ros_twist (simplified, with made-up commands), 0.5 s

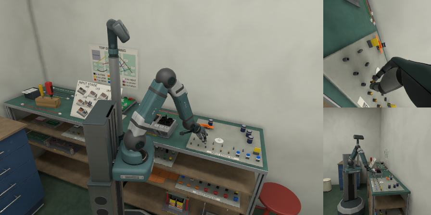R 488 275 61, 48 -15 -86, 41 91 7, 0, tips 15 37 125, 16 58 126, 7 43 71. Base. Camera 180 -843 867, 1 89 -45, 100 1 4

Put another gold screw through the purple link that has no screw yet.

twist: {linear: {x: -0.188, y: 0.106, z: 0.088}, angular: {x: -0.01, y: 0.01, z: 0.42}}
gripper: {position: 0.000}
thumb: {thumb_x: 0.000, thumb_y: 0.000, thumb_z: 0.000}
index: {index_x: 0.000, index_y: 0.000, index_z: 0.000}
middle: {middle_x: 0.000, middle_y: 0.000, middle_z: 0.000}
cmd_vel: {linear: {x: 0.000, y: 0.000}, angular: {z: 0.000}}
